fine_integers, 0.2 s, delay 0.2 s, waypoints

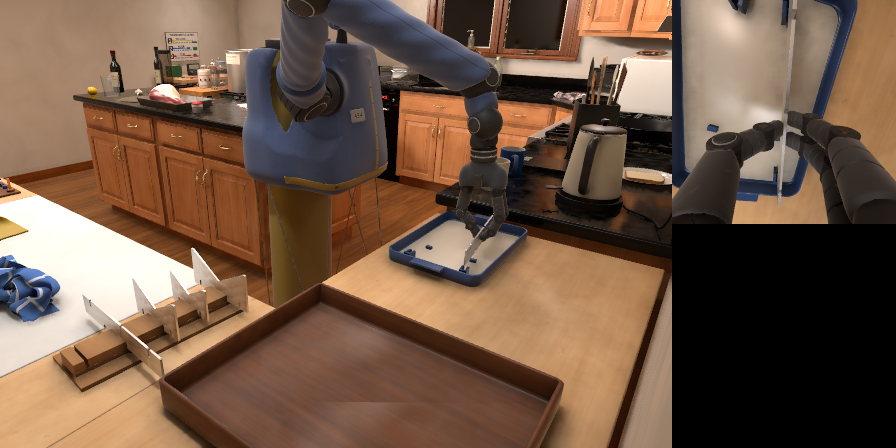R 694 -323 72, 8 3 -100, 99 9 8, 0, tips 0 -10 176, 15 10 178, -15 10 177. Base. Camera 1023 -1420 537, -53 76 -38, 82 57 1
69371,-32298,7250,20881,22899,1136,0,0,-1012,17584,1517,993,17755,-1517,968,17734,0,0,0

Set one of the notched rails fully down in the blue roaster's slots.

69359,-32338,5604,20565,23073,899,0,0,1609,16045,1517,-1200,16655,-1517,-1130,16653,-40,57,-1
